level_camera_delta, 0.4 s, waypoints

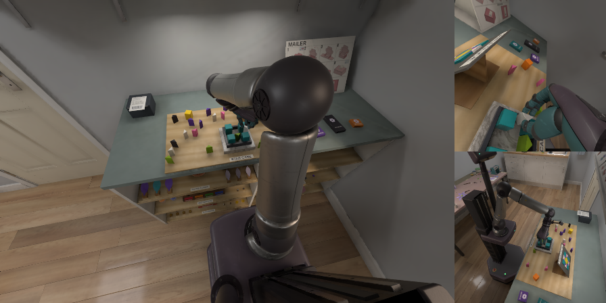R 84 494 499, 1 100 4, 100 -1 2, 11, tips 15 33 125, 24 57 126, 6 60 126, -10 41 61, -22 40 55. Base. Head -12 54. Camera 1418, 0 81 58, 100 0 0

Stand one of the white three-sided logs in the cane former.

R501519500500500500489t501506498i499497499m500498499r500500500l500499501 B500500500
